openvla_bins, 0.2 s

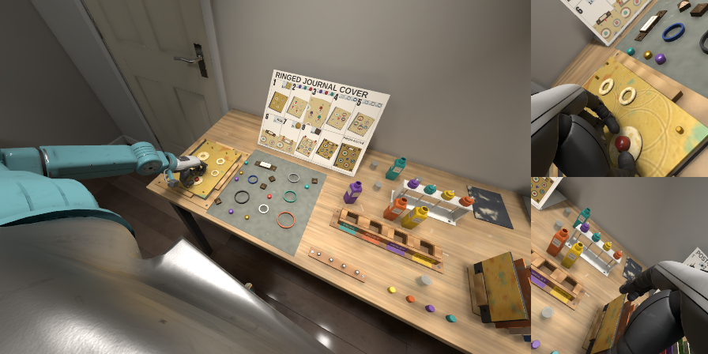R 446 201 312, 0 63 78, 56 -64 52, 96, tips 15 -12 123, 21 106 124, 4 106 125. L -254 11 737, 0 63 78, -53 66 -53, 15, tips 17 -25 106, 18 -68 107, 6 -43 69. Base. Head 34 51. Camera 598, 0 -63 -78

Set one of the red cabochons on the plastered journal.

128 128 128 128 128 128 255 128 128 128 128 128 128 128 128 128 128 128 128 128 128 128 52 128 128 128 127 127 129 128 128 130 128 128 128 128 128
